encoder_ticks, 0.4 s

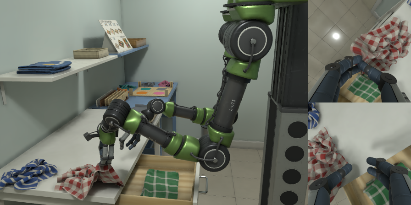R joints -21 -1 108 21 -52 127, 566 -27 906, 47 -1 -88, -44 -87 -23, 30, tips 0 -24 145, 12 23 146, -12 23 147. L joints 10 8 113 35 -87 126, 566 234 965, 19 0 -98, 63 -77 12, 0, tips 0 4 145, 12 -4 147, -12 -4 147. Torso joints 658. Base. Camera 179 1081 1451, 21 -94 -28, -98 -21 -3
1808,2041,3271,2285,1455,3497,30,0,-24,145,12,23,146,-12,23,147,2156,2139,3332,2449,1058,3485,0,0,4,145,12,-4,147,-12,-4,147,658,0,0,2048

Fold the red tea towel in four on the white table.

1808,2041,3272,2285,1455,3497,30,0,-24,145,12,23,146,-12,23,147,2156,2191,3307,2458,1079,3477,0,0,-22,128,12,17,135,-12,16,136,658,0,0,2048
